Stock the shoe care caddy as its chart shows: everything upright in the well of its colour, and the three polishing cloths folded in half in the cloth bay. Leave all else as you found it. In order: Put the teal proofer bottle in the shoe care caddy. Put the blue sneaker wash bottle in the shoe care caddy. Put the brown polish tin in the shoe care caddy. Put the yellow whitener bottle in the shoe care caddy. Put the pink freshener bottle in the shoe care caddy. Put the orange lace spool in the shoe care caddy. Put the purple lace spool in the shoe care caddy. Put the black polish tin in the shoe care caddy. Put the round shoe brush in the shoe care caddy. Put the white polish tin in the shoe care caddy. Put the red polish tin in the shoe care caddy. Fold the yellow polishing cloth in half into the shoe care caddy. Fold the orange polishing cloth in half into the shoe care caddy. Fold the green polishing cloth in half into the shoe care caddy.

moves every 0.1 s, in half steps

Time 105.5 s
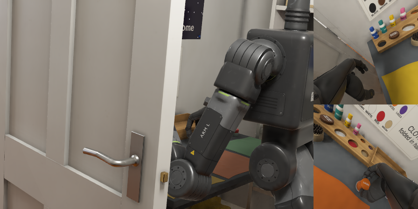C511 R550625713500600500422500562026t515526624i524566625m506568625r490543556l478542551e647574712 L480609614500600500585500447057t515489624i524417625m506417626r490460566l479461560e530607546

R500492500t501517496
R500484500
R499474498
R498466500
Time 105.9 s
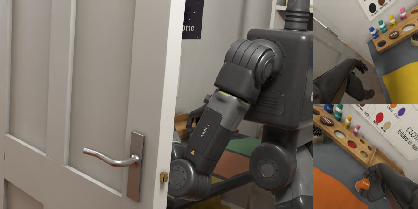C511 R550622713500600500422500562026t515526624i524566625m506568625r489543556l478542551e647573713 L480609614500600500585500447057t515489624i524417625m506417626r490460566l479461560e530607546

R494456501
R485452503
R466458506e465496510
R444472512500498500500
